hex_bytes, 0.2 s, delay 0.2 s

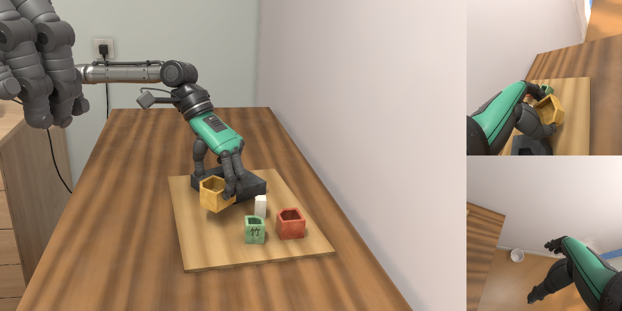R -155 71 263, 0 100 0, 95 0 -30, 96, tips 15 -12 123, 21 106 124, 4 106 125, -13 107 122, -28 104 102. L -23 364 692, 0 100 -2, -79 1 62, 52, tips 15 -11 124, 24 -78 125, 7 -78 125, -10 -43 56, -22 -41 51. Base. Camera 1252, 1 40 92, 100 -3 0

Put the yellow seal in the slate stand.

80080080080080080000080080080080080080080080080080080080080080080068282B7DA8047F84529E1800800800800800800800800800800800800800800800800800800
